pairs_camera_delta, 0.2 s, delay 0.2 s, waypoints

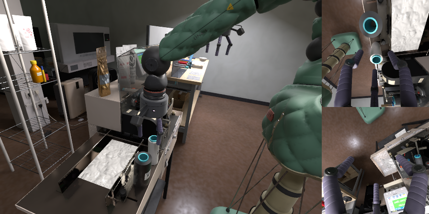R 280 -265 816, -8 90 43, -31 39 -87, 102. L -29 92 543, -7 87 49, -100 -4 -6, 67. Camera 1394, 8 -90 -43

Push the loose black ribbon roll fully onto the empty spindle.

R: position x=+0 y=+0 z=+0 rotation rx=+0.0 ry=+0.0 rz=+0.1 grip=+1 | L: position x=-21 y=+23 z=-65 rotation rx=+0.0 ry=+0.1 rz=-0.2 grip=+8
